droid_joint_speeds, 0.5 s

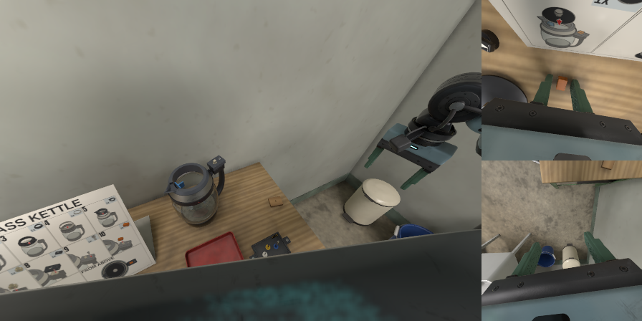R joints 93 85 -76 120 -86 99 97, 328 -430 300, 0 -1 -100, 87 49 -1, 80. L joints 80 111 -128 112 71 -38 22, 87 575 12, -1 0 -100, 26 -97 0, 34. Torso joints 516. Base. Camera 94 -9 642, 69 -8 -72, -12 -99 0

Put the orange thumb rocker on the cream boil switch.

[0.00, 0.00, 0.00, 0.00, 0.00, 0.00, 0.00, 0.27, 0.00, 0.00, 0.01, 0.00, 0.00, -0.01, -0.01, 1.00, 0.000, 0.000, 0.000, 0.000]
